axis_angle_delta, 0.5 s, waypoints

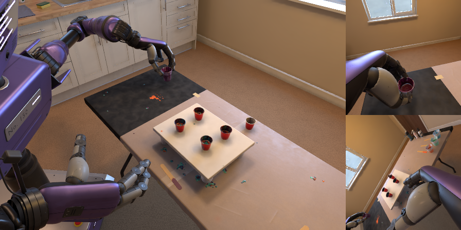R 648 -252 1059, -1 96 -26, 91 -10 -41, 168, tips 26 -19 216, 37 182 218, 7 183 219, -22 184 213, -49 181 180. L 703 583 839, 39 -29 -87, -64 -77 -3, 49, tips 26 -44 217, 41 -121 219, 10 -118 219, -17 -75 98, -39 -73 89. Camera 869 -696 1617, -7 75 -66, 100 9 -1

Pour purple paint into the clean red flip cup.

right position: 0.0 0.0 0.0; rotation: -0.28 -0.49 -0.82 0.1
left position: -0.6 0.4 -3.2; rotation: 0.15 0.97 0.19 1.6; gripper: 3.4; thumb: 0.0 -0.7 -0.2; index: 0.0 0.4 -0.1; middle: 0.0 0.2 -0.1; ring: 0.0 0.0 0.0; little: 0.1 0.0 0.1
